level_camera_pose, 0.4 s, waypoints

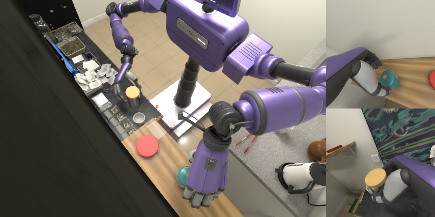R -149 1133 666, 52 57 -64, -78 0 -63, 92, tips 26 23 218, 36 140 219, 6 141 219, -22 135 213, -48 137 191. L 166 790 77, -1 100 0, 20 0 98, 113, tips 26 -12 218, 37 -151 220, 7 -151 219, -22 -152 213, -49 -156 191. Camera 1290, 6 89 45, 100 -6 0
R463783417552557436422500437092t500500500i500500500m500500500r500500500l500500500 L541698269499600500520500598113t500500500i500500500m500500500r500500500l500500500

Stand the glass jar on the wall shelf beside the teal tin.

R461768413552558437423500437077t502528496i500482498m500488498r500497499 L549689261480598504519500598112i500499500r500499500l500501500
